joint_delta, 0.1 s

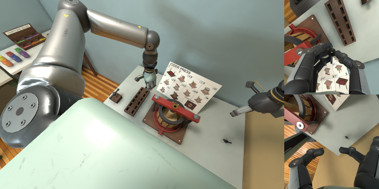R joints 127 46 -126 112 -73 20 -163, 496 -270 372, 0 0 -100, 71 -71 0, 36, tips 0 -28 129, 23 102 129, 0 26 131, -23 103 129. L joints 106 43 -114 114 -72 6 36, 478 209 272, -1 -3 -100, 54 84 -3, 15, tips 0 17 143, 23 -9 146, 0 -15 146, -23 -5 146. Torso joints 848. Base. Camera 115 36 800, 45 28 -85, 52 -85 0

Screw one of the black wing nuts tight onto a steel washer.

R499501500500501499500500t500500500i500500499m500500500r500501500 L540435506532513546512485t500466479i500521489m500520491r500522489 B500500500
